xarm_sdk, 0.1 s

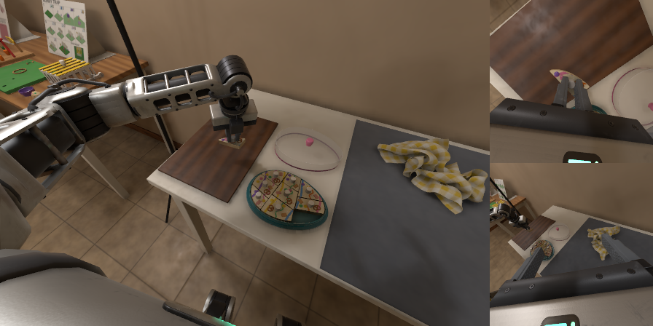R 325 -406 385, 75 49 -44, 54 -84 0, 110. L 511 180 101, 22 14 -97, 52 -85 0, 14. Base. Head 17 49. Camera 114 23 475, 62 19 -76, 29 -96 0
right.set_servo_cartesian([325.2, -405.6, 385.0, 180.0, -63.8, 32.8])
right.set_gripper_position(850)
left.set_servo_cartesian([510.7, 179.6, 100.9, -179.9, -14.9, 31.4])
left.set_gripper_position(106)
base.move(0.0, 0.0, 0.0)
head.move(16.9, 49.3)

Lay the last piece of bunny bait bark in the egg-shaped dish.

right.set_servo_cartesian([325.4, -405.5, 384.9, 180.0, -63.8, 32.8])
left.set_servo_cartesian([502.4, 166.7, 101.0, -180.1, -14.9, 22.2])
left.set_gripper_position(68)
head.move(16.8, 49.3)
